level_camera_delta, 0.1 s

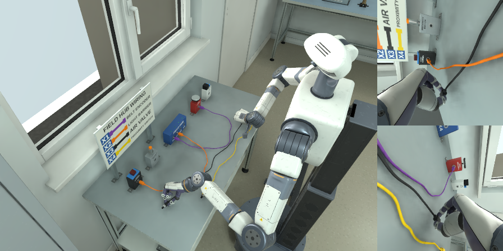R 322 1167 1153, 34 80 50, -82 0 57, 1, tips 15 35 124, 16 58 125, 6 43 71, -10 40 63, -21 39 57. L -101 1164 622, -42 76 -50, 76 0 -65, 1, tips 15 -34 124, 17 -58 125, 6 -44 70, -10 -40 62, -21 -39 56. Base. Camera 1201, 0 72 69, 100 0 0

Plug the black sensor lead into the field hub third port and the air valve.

R498468506500481500499t502515495i502486495m500500497r500500497l501501498 L505458520500515500499t502484494i502517494m500500497r500500497l501500498
